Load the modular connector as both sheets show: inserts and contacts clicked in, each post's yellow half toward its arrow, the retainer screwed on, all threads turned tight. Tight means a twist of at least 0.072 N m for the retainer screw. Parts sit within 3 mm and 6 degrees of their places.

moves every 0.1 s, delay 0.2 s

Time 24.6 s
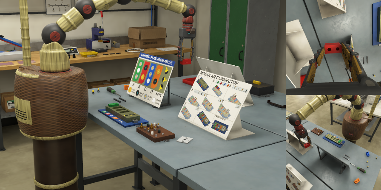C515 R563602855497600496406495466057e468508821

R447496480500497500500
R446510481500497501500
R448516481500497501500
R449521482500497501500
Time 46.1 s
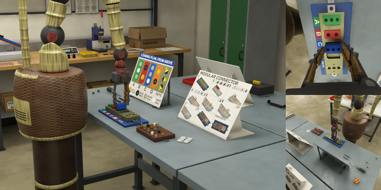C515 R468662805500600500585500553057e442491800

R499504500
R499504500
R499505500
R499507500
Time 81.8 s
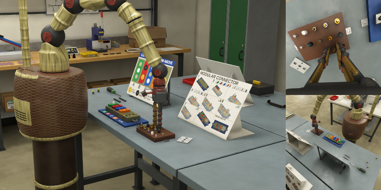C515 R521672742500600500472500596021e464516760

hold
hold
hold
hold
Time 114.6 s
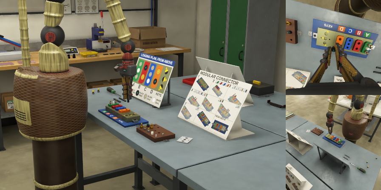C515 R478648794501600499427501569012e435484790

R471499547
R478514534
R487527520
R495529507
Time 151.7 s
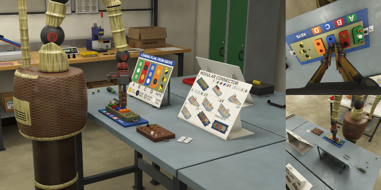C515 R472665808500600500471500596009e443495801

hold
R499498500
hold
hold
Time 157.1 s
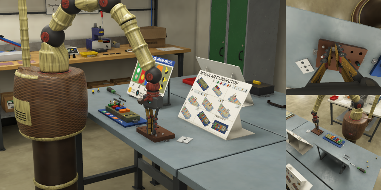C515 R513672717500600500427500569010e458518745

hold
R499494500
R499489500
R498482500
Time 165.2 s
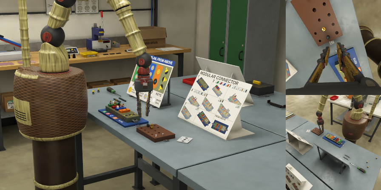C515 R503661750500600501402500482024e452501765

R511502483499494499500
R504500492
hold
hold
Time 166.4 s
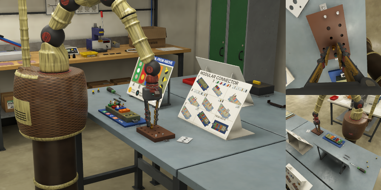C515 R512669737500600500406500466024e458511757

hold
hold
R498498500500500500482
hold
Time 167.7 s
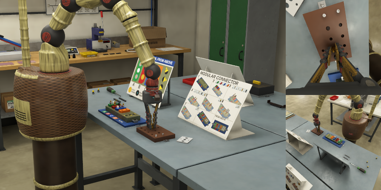C515 R512672737500600500406500466012e459514757

R499489500
R499483500
R498478500
R496469503
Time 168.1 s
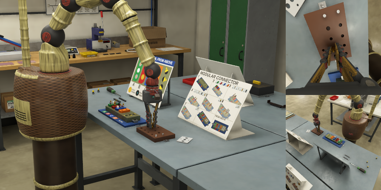C515 R512670737500600500406500466012e459512757

R494462508
R486466522
R478476536
R472486545
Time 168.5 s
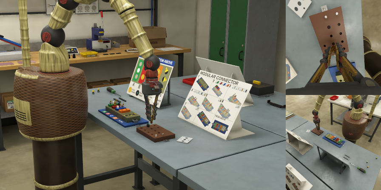C515 R512659739501600500406501467012e454503760

R472490547
R472493547
R472494546
R471494546
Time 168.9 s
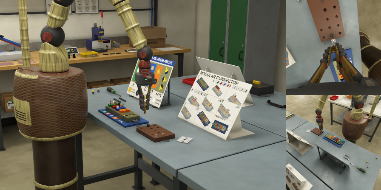C515 R502652755501600499406500467012e447494770

R471493547
R471493547
R472493547
R472496547
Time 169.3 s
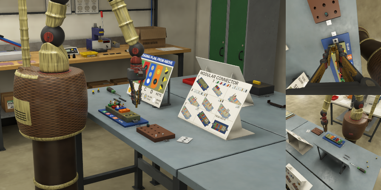C515 R490650774500600500406500467012e441488780

R474499544
R481514531
R489527516501500500500
R495528505
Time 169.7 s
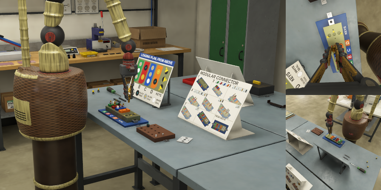C515 R479648793500600499406500467012e435484791

R500518500
R499507499
hold
hold
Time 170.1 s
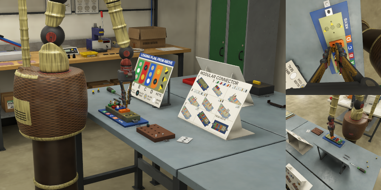C515 R477658798500600500406500467012e441491794

hold
hold
R500501500
R500502500
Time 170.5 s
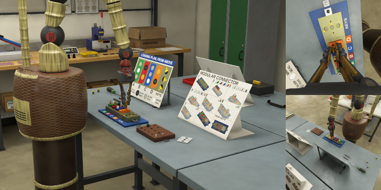C515 R476659798500600500406500467012e441491794

R499503500
R499503500
R498504500
R498504500
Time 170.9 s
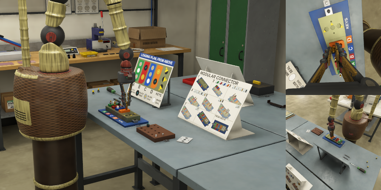C515 R477660798500600500406500467012e442492794

R498505500
R498505500
R499505500
R499504500
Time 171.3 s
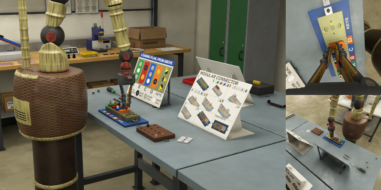C515 R477663798500600500406500467012e444494794

R499503500
R498505500
R498507500
R498509500
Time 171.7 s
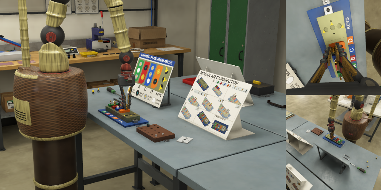C515 R477664798500600500406500467012e445495794

R498509501
R500499500
R499498500
hold
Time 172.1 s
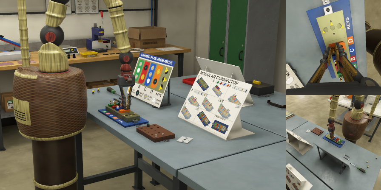C515 R477665798500600500406500467012e445496794

hold
hold
hold
R499497500500500500510
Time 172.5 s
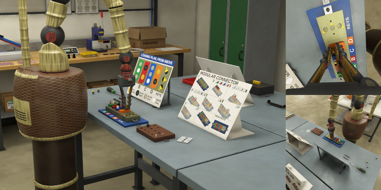C515 R477665798500600500406500467012e445496794

R499497501500500500508
hold
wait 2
R498498500
hold
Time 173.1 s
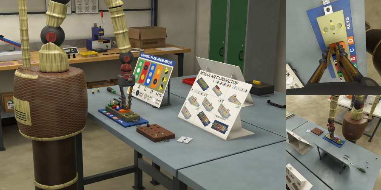C515 R477665798500600500406500467018e445496794

hold
hold
hold
R498493500
R498486500500500500504
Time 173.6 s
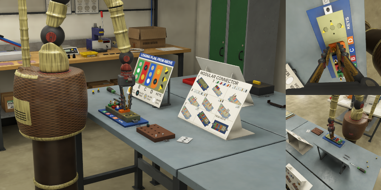C515 R477665798500600500406500467020e445496794

R499478500500502500500
R500475496500505500500
R507475485500510500500
R515480472500514500500
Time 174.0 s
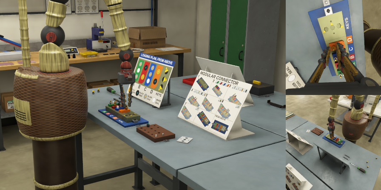C515 R477660798500600500405500468020e442492794

R521492462500516500500
R524503457500516500500
R525509455499516500500
R525509455499516500500
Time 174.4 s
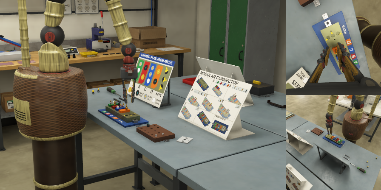C515 R482653788501600500401501485024e439488787

R524508456499516500500
R523508456499515500500
R523509455499515500500
R523509456499514499500
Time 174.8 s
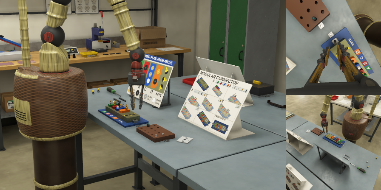C515 R494657769500600501400500508024e446494776

R522507460499512499500
R518506467499509499500
R512504477499506499500
R507502486499503499500
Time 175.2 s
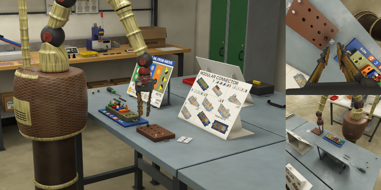C515 R504661752500600501404499527024e452501766

R503500494
R500499498499500500500
hold
hold
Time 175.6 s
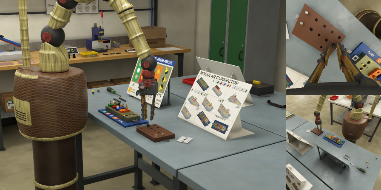C515 R508663745500600501405500533024e454504762

R499503500
R498508500
R498514500
R499517500500501499500
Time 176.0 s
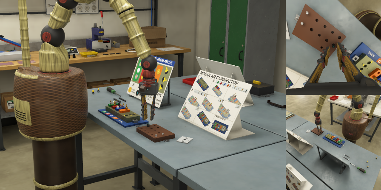C515 R508663745500600500405500533024e455505762

R499516500
R498511500
R499505500
R499500500
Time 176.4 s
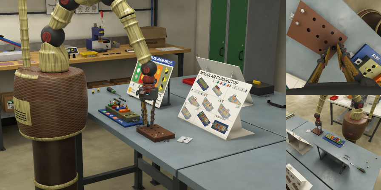C515 R508670745500600500406500533024e457510761

hold
R498498500500500500482
hold
hold
hold
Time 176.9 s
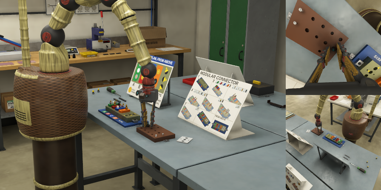C515 R508672745500600500406500533024e458511761

R499498500
hold
hold
hold
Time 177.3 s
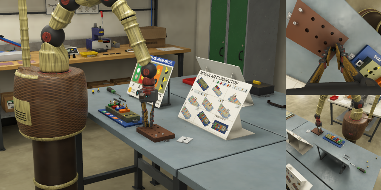C515 R508672745500600500406500533014e458511761

hold
hold
hold
hold
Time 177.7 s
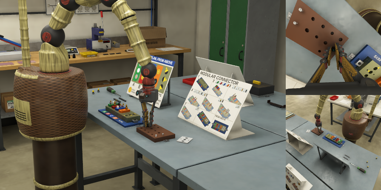C515 R508672745500600500406500533012e458511761

R499494500
R499489500
R499482500
R498477500
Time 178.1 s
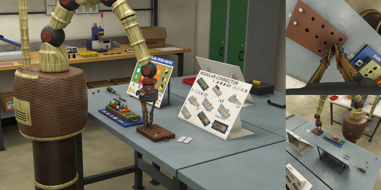C515 R508671745500600500406500533012e458511761

R496469503
R492462508
R483465522
R473475535
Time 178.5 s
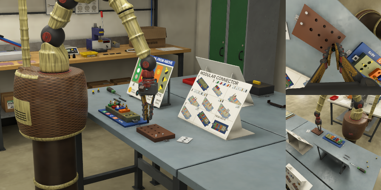C515 R507661745501600500406501533012e454504762

R466486543
R466490545
R466492545
R466492544
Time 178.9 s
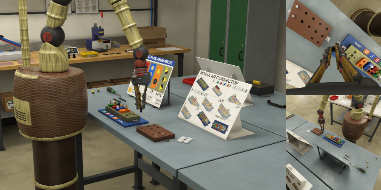C515 R497652760501600499406501533012e445493771

R465492544
R465493545
R465494545
R467498543
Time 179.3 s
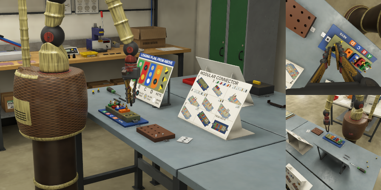C515 R483649778501600499406501534012e437486781

R475512531
R486526517
R495528506
R499519501
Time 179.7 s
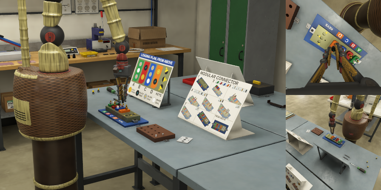C515 R471651793500600499406501533012e432483790

R499508500
hold
hold
hold
